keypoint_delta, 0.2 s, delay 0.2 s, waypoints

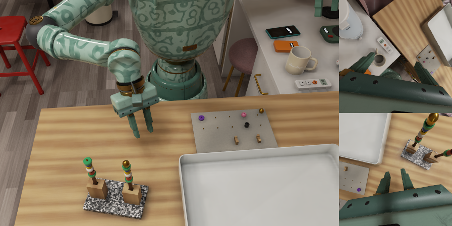R -70 688 508, 17 92 -34, -87 -2 -50, 30. L 528 594 940, 10 90 -42, -74 -22 -63, 110. Base. Camera 874, 0 77 64, 100 0 0

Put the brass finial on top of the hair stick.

R583526542510501518521501502 L500500500500500500500501500 B500501501
